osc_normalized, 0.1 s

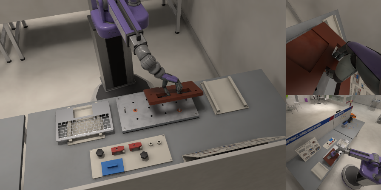R 671 131 102, 49 -6 -87, 13 99 0, 34, tips 16 25 122, 22 74 123, 4 74 123, -12 74 120, -26 69 108. Base. Camera 1574 -338 1283, -62 20 -76, 36 93 -4

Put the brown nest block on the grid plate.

[-0.023, -0.142, -0.003, -0.003, 0.011, 0.002, 0.59, 0.000, 0.000, 0.000, 0.000, 0.000, 0.000, 0.000, 0.000, 0.000, 0.000, 0.000, 0.000, 0.000, 0.000, 0.000, 0.000, 0.000, 0.000]
